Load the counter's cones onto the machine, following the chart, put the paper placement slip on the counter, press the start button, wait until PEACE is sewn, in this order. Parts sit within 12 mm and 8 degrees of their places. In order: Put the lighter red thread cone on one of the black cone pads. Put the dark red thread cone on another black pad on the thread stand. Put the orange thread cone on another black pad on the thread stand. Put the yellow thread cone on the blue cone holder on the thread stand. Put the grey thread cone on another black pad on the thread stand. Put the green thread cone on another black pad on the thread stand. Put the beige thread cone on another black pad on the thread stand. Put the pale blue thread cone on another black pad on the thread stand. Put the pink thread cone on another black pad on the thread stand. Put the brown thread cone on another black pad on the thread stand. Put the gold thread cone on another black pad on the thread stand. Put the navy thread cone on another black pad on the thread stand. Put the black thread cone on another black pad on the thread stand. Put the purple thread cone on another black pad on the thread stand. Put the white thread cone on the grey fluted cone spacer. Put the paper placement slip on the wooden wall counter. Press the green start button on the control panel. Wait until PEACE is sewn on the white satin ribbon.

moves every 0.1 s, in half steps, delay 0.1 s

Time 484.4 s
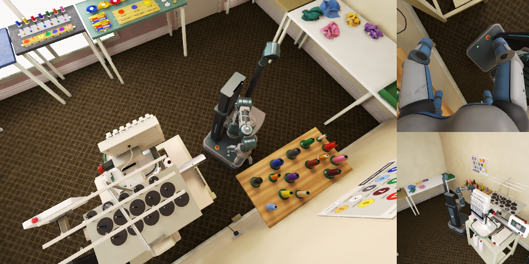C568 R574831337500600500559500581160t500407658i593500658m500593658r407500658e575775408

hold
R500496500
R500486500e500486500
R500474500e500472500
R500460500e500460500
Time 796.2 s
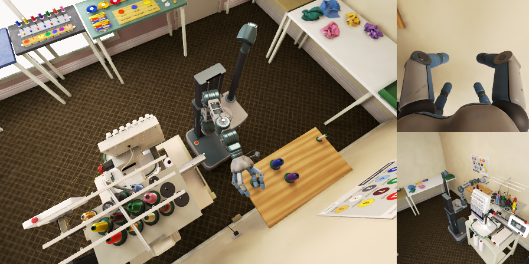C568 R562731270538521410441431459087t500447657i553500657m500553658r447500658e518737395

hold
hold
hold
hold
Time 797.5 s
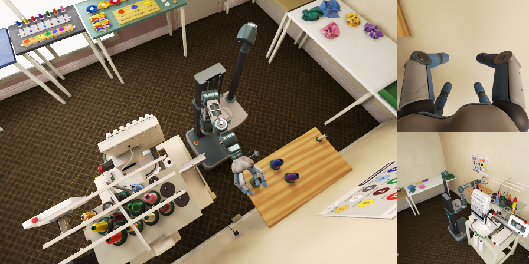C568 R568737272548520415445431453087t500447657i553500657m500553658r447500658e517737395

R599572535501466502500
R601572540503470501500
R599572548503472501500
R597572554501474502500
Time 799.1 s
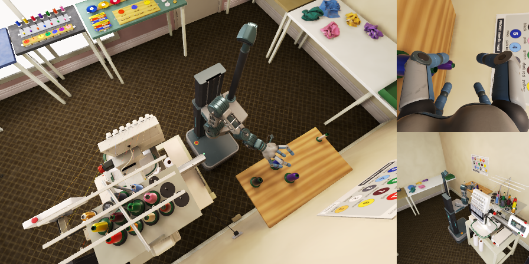C568 R636789319588524459486431429087t500447657i553500657m500553658r447500658e528736381

hold
hold
hold
hold
R497514499
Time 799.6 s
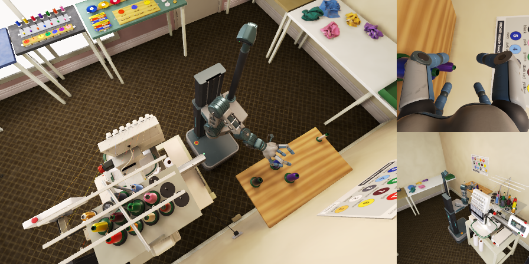C568 R636789320588524460486431429087t500447657i553500657m500553658r447500658e528736381

R496530497
R496544497
R497548499
R497548499
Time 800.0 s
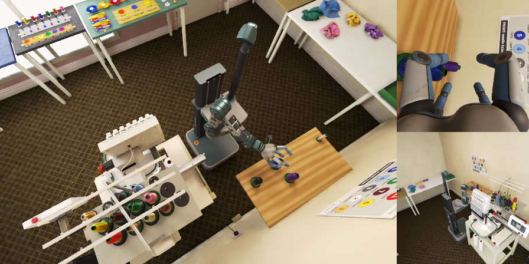C568 R635796320588524460486431429087t500447657i553500657m500553658r447500658e531737379

R500542500
R500532500e512510485
R500518500e504510491
R498508501e503504496
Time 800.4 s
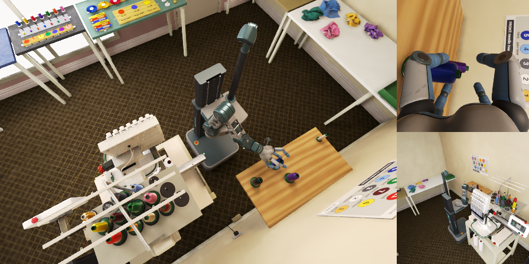C568 R635804319588524460486431429087t500447657i553500657m500553658r447500658e535738374

hold
hold
Rt500506500i494500500m500494500r506500500
Rt500512500i488500500m500488500r512500500
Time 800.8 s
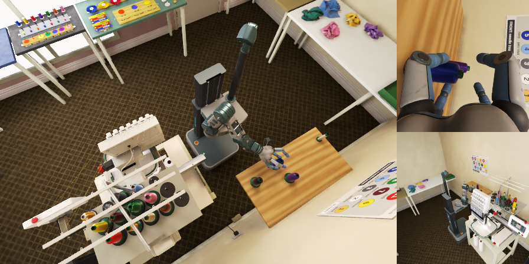C568 R635804319588524460486431429087t500447657i553500657m500553658r447500658e536738374

Rt500512500i488500500m500488500r512500500
Rt500497500i488500500m500488500r512500500
Rt500501500i495500500m500495500r502500500
Rt500508498i494500498m500493498r509500497
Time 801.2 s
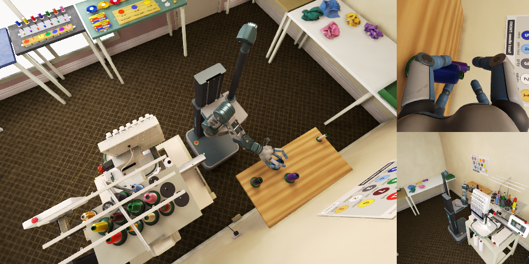C568 R635804319588524460486431429069t500452658i540500658m500540658r456500658e536738374

Rt500517496i488500495m500487495r514500495
Rt500518495i482500493m500482493r522500493
Ri486500495r523499493
Rt500514496m500493497
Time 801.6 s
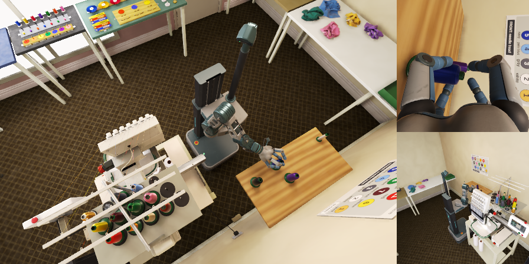C568 R635804319588524460486431429050t500457657i526500653m500526653r456500658e536738374

Ri498500500
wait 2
R500490500
R500482500
R500468500
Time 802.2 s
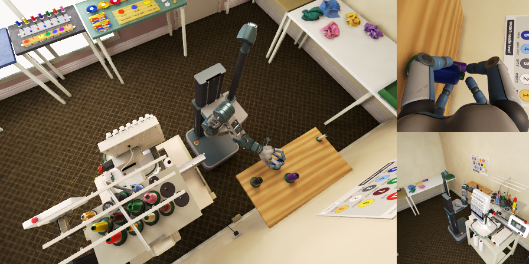C568 R635803319588524460486431429045t500457657i522500652m500522651r456500658e535738374

R500456500
R498440501
R499428503
R500418500
